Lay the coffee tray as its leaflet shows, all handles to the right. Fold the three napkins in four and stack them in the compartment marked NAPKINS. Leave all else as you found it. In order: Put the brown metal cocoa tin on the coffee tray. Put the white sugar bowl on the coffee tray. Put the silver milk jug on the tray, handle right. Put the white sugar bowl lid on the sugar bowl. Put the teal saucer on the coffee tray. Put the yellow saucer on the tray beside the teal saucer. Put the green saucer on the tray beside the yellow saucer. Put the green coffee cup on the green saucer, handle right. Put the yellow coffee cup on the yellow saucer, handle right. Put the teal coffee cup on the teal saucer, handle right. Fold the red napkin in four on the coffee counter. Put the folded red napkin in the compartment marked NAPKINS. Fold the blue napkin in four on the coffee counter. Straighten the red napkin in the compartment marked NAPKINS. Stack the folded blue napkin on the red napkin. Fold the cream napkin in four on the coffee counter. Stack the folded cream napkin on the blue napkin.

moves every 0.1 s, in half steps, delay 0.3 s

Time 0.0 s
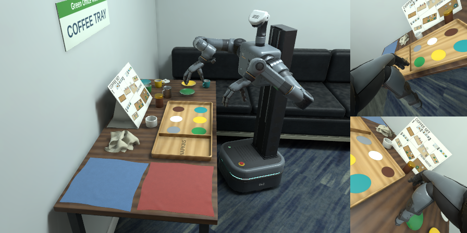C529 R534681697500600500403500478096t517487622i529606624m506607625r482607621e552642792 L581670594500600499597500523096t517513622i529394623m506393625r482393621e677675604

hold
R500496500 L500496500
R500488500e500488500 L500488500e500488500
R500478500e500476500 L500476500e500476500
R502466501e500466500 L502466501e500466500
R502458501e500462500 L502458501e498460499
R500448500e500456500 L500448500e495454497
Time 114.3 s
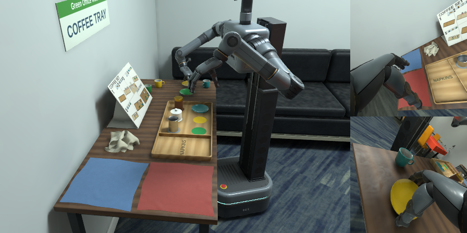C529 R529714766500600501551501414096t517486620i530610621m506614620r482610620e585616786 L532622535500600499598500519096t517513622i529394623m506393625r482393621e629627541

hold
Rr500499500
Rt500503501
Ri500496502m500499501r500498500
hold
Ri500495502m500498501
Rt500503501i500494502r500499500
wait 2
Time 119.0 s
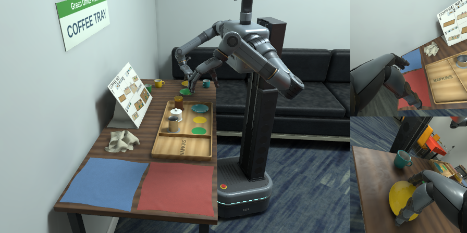C529 R529711766500600500551500414096t517487622i529605624m506606624r483598621e585614787 L532622535500600499598500519096t517513622i529394623m506393625r482393621e629627541

Rt500499500i500504499m500502500r500503500
Rt500499499i500504498m500503499r500503500
Rt500496499i501506497m500505498r500505500
Rt500492495i501510494m500509495r499515496
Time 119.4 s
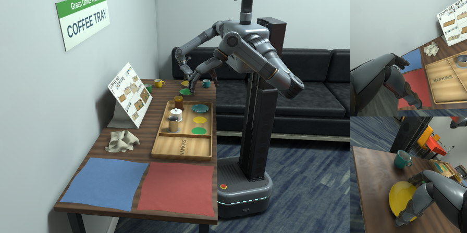C529 R529711766500600500551500414096t517485621i529604624m506607624r483598621e585614787 L532622535500600499598501519096t517513622i529394623m506393625r482393621e629627541

Rt500491495i501509494m500509494r499515495
Ri501506496m500506496r499512494
Rt501498499
hold
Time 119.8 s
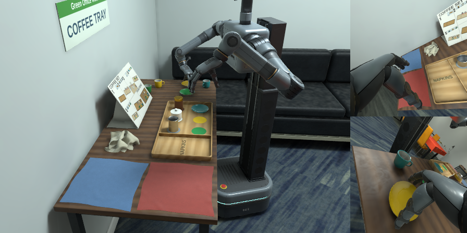C529 R529711766500600500551500414096t516481619i530611621m506612622r482606620e585614787 L532622535500600499598500519096t517513622i529394623m506393625r482393621e629627541

Rr500501500
hold
hold
R501514504503502495500
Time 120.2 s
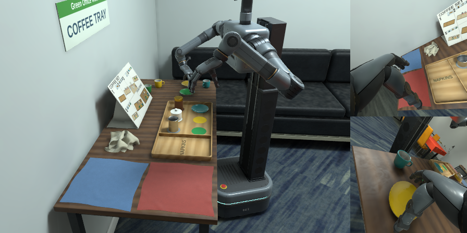C529 R529711766500600500551500414096t517476616i530617617m506618618r481618614e585614787 L532622535500600499598501519096t517513622i529394623m506393625r482393621e629627541

R501524506504502491500
R500518502503500493500
R500506500
hold
hold
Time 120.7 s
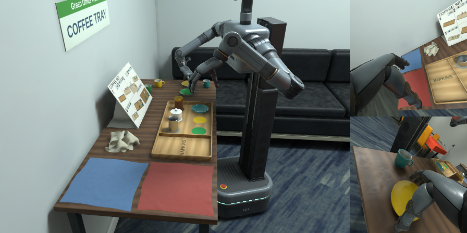C529 R529714766504600502550500413096t517476616i530617617m506618618r481618615e584617786 L532622535500600499598501519096t517513622i529394623m506393625r482393621e629627541

hold
hold
R500504500
R500506500
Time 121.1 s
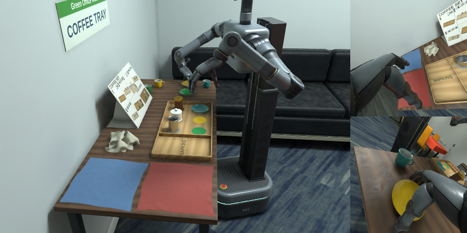C529 R529714766505600502550499414096t517476616i530617617m506618618r481618615e583617786 L532622535500600499598501519096t517513622i529394623m506393625r482393621e629627541

R500504500
R500500500m500499501
hold
hold
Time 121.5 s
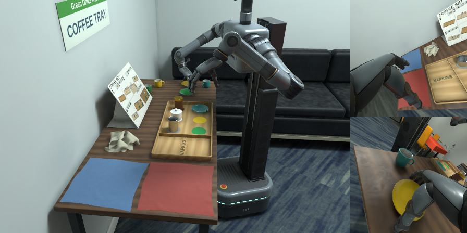C529 R529715766505600502550499414096t517476616i530617617m506619618r481618615e583618786 L532622535500600499598501519096t517513622i529394623m506393625r482393621e629627541

R500500500
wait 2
Rt500505502i500496503m500495503r501495503
R500498500t500510505i499491506m500489506r501489506
Rt500511506i499488507m500487506r501487506
R498498502i499487505m500485504r501488503
Rt500492497i499493503m500486503r500497501
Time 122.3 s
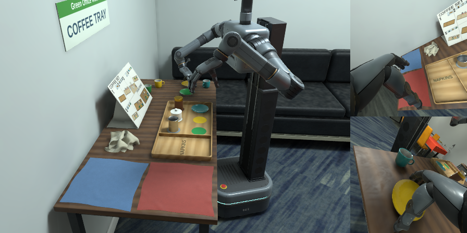C529 R529715766505600502550499414096t517478617i530615618m506618619r481615616e583618786 L532622535500600499598501519096t517513622i529394623m506393625r482393621e629627541

R498502502502502500500t500499498i499492502m500493502r500496500
Rt500504500i499492502r501494500
Ri499493501m500494501
Rt499507502i500494501m500491501r500495500
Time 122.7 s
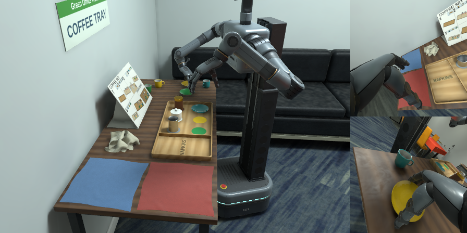C529 R529714766505600501550499414096t517481619i529604624m506608623r482604621e583617786 L532622534500600499598501519096t517513622i529394623m506393625r482393621e629627541

Rt499507502i500493501r500498501
Ri500492502r500497501
Rt500507502i499491502
Rt500508502i499489502r500497501
